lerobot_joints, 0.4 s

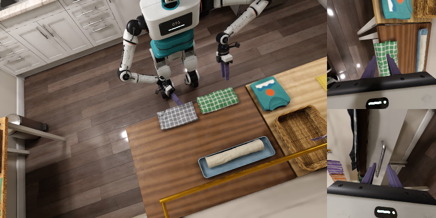R joints 38 38 -110 95 -63 -64 37, 463 -108 714, 92 33 -21, -19 -7 -98, 41. L joints 111 57 -125 135 52 -65 -1, 450 223 901, 53 -1 -85, 85 0 53, 38. Torso joints 345. Base. Camera 941 -220 1976, -37 -2 -93, 31 94 -14
{"right_j1.pos": 37.9, "right_j2.pos": 38.4, "right_j3.pos": -109.8, "right_j4.pos": 95.1, "right_j5.pos": -63.3, "right_j6.pos": -64.4, "right_j7.pos": 36.5, "right_grip.pos": 32, "left_j1.pos": 111.2, "left_j2.pos": 56.9, "left_j3.pos": -125.3, "left_j4.pos": 135.4, "left_j5.pos": 51.7, "left_j6.pos": -65.1, "left_j7.pos": -1.3, "left_grip.pos": 29, "t1.pos": 345.4, "forward.pos": 0.0, "left.pos": 0.0, "turn_left.pos": 0.0}

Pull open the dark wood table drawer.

{"right_j1.pos": 40.1, "right_j2.pos": 35.1, "right_j3.pos": -108.3, "right_j4.pos": 89.8, "right_j5.pos": -60.8, "right_j6.pos": -60.5, "right_j7.pos": 37.6, "right_grip.pos": 32, "left_j1.pos": 108.7, "left_j2.pos": 59.2, "left_j3.pos": -123.1, "left_j4.pos": 135.6, "left_j5.pos": 49.8, "left_j6.pos": -65.9, "left_j7.pos": -2.8, "left_grip.pos": 29, "t1.pos": 345.5, "forward.pos": 0.3, "left.pos": 0.0, "turn_left.pos": 0.0}
